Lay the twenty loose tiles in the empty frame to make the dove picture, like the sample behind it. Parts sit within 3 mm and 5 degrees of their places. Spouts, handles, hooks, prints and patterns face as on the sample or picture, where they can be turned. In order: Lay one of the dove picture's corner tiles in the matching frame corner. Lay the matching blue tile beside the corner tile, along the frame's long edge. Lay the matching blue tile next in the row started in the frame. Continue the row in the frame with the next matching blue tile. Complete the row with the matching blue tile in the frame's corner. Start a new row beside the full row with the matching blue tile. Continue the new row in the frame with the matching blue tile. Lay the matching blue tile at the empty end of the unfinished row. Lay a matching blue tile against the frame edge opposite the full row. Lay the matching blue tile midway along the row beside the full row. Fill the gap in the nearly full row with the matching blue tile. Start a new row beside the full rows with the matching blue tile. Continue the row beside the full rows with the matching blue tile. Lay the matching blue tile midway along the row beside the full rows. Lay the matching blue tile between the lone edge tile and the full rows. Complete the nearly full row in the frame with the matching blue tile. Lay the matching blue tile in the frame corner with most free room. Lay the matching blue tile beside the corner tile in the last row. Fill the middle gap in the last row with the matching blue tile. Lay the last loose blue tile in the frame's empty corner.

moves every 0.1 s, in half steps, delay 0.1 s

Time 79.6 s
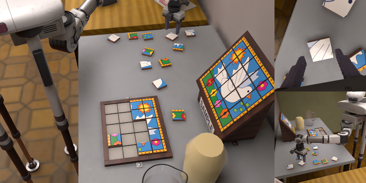C547 R549731576500600500574500433059e459672588

hold
hold
R500500498
hold
hold
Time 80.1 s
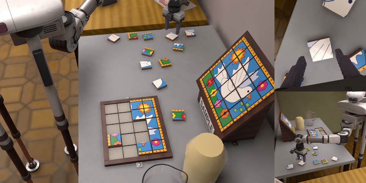C547 R549731575500600500574500433059e459672588

hold
R502518500
R504536499500500498500
R502540500
R500532500
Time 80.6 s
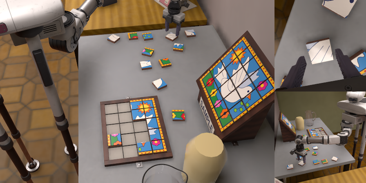C547 R549735575500600500574500433059e459674589

R500518500
R500508500
hold
R500500500500500500487
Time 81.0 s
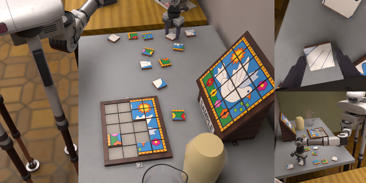C547 R549739575501600500574500433059e459676589

hold
hold
hold
hold
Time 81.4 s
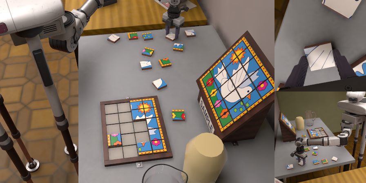C547 R549739575501600500574500433050e459676589

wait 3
R500480500
R499460496
R493460481500508500500
R486472460500518500500
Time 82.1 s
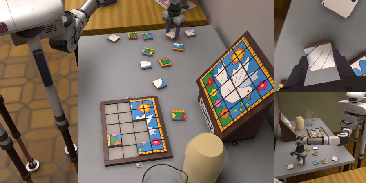C547 R549735575501600500574500433050e459674589

R477480427500532500500
R470482399502542498500
R464484382502550498500
R463486376500552498500
